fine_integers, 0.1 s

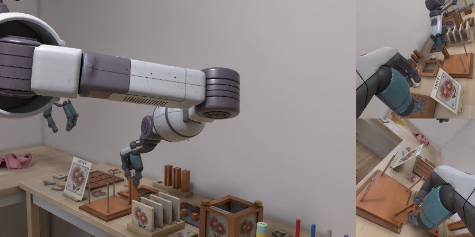R 549 131 121, 10 8 -99, -5 100 7, 8, tips 22 39 153, 23 78 155, 9 56 78. L 434 474 271, 13 -12 -98, -71 68 -17, 36, tips 22 -30 153, 34 -86 155, 9 -86 154. Base. Camera -369 -1225 652, 63 76 -18, 77 -64 2
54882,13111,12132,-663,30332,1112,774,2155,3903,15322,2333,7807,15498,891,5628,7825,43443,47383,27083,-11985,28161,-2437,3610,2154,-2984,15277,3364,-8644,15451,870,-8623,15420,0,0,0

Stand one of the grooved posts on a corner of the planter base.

54885,13101,12107,-662,30334,1117,1069,2146,3609,15314,2280,8080,15499,891,5631,7816,43461,47354,27108,-11985,28162,-2436,3640,2166,-2993,15296,3362,-8587,15456,867,-8646,15428,-1,-1,0
